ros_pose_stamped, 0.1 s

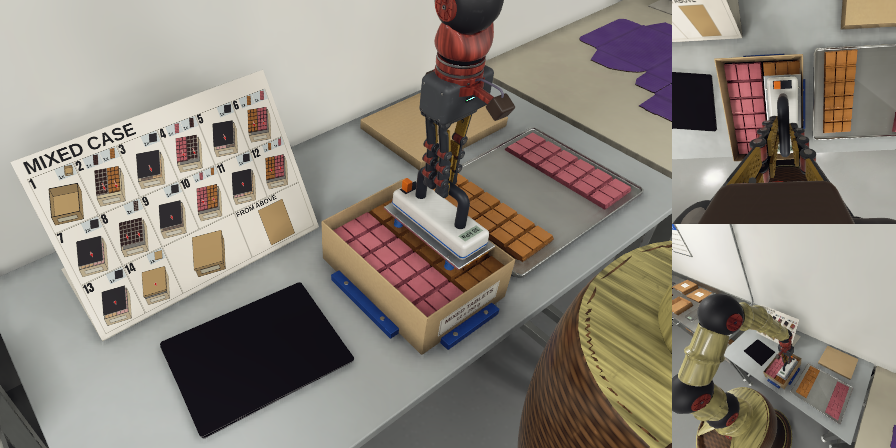R 465 -12 198, -1 0 -100, 0 -100 0, 17. Base. Camera -6 545 778, 58 -43 -69, -60 -80 -1
pose: {position: {x: 0.4649, y: -0.0124, z: 0.1983}, orientation: {x: 1.000, y: -0.002, z: -0.003, w: 0.001}}
gripper: {position: 0.0172}
base: {forward: 0.0000, left: 0.0000, turn_left: 0.000}

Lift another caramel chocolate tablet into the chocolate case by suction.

pose: {position: {x: 0.4649, y: -0.0118, z: 0.1998}, orientation: {x: 1.000, y: -0.002, z: -0.003, w: 0.001}}
gripper: {position: 0.0323}
